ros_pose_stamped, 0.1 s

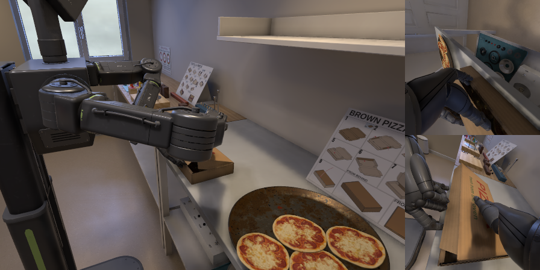R 453 -93 935, -26 2 -97, 44 89 -10, 24, tips 47 87 62, 22 119 83, 5 129 85, -15 123 81, -34 104 70. L 387 -33 927, 70 26 -67, -11 96 27, 81, tips 12 11 103, 20 -89 104, 5 -86 106, -8 -34 55, -18 -32 50. Base. Camera 131 -833 1380, 38 83 -40, 91 -42 0
right_pose: {position: {x: 0.4527, y: -0.0934, z: 0.9352}, orientation: {x: -0.232, y: -0.964, z: 0.019, w: 0.130}}
right_gripper: {position: 0.0241}
right_thumb: {thumb_x: 0.0465, thumb_y: 0.0873, thumb_z: 0.0624}
right_index: {index_x: 0.0221, index_y: 0.1192, index_z: 0.0827}
right_middle: {middle_x: 0.0051, middle_y: 0.1289, middle_z: 0.0849}
right_ring: {ring_x: -0.0147, ring_y: 0.1226, ring_z: 0.0812}
right_little: {little_x: -0.0335, little_y: 0.1044, little_z: 0.0704}
left_pose: {position: {x: 0.3875, y: -0.0334, z: 0.9265}, orientation: {x: 0.002, y: 0.913, z: 0.145, w: 0.380}}
left_gripper: {position: 0.0806}
left_thumb: {thumb_x: 0.0125, thumb_y: 0.0106, thumb_z: 0.1032}
left_index: {index_x: 0.0201, index_y: -0.0894, index_z: 0.1042}
left_middle: {middle_x: 0.0049, middle_y: -0.0860, middle_z: 0.1059}
left_ring: {ring_x: -0.0080, ring_y: -0.0342, ring_z: 0.0553}
left_little: {little_x: -0.0180, little_y: -0.0325, little_z: 0.0497}
base: {forward: 0.0000, left: 0.0000, turn_left: 0.000}

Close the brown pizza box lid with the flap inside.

right_pose: {position: {x: 0.4521, y: -0.0939, z: 0.9307}, orientation: {x: -0.231, y: -0.964, z: 0.022, w: 0.131}}
right_gripper: {position: 0.0238}
right_thumb: {thumb_x: 0.0465, thumb_y: 0.0882, thumb_z: 0.0624}
right_index: {index_x: 0.0221, index_y: 0.1202, index_z: 0.0816}
right_middle: {middle_x: 0.0034, middle_y: 0.1282, middle_z: 0.0855}
right_ring: {ring_x: -0.0148, ring_y: 0.1236, ring_z: 0.0804}
right_little: {little_x: -0.0335, little_y: 0.1046, little_z: 0.0704}
left_pose: {position: {x: 0.3966, y: -0.0293, z: 0.9180}, orientation: {x: 0.091, y: 0.910, z: 0.130, w: 0.384}}
left_thumb: {thumb_x: 0.0131, thumb_y: 0.0106, thumb_z: 0.1033}
left_index: {index_x: 0.0195, index_y: -0.0888, index_z: 0.1043}
left_middle: {middle_x: 0.0188, middle_y: -0.0942, middle_z: 0.1038}
left_ring: {ring_x: -0.0081, ring_y: -0.0343, ring_z: 0.0549}
left_little: {little_x: -0.0179, little_y: -0.0325, little_z: 0.0497}
base: {forward: 0.0000, left: -0.0002, turn_left: 0.000}
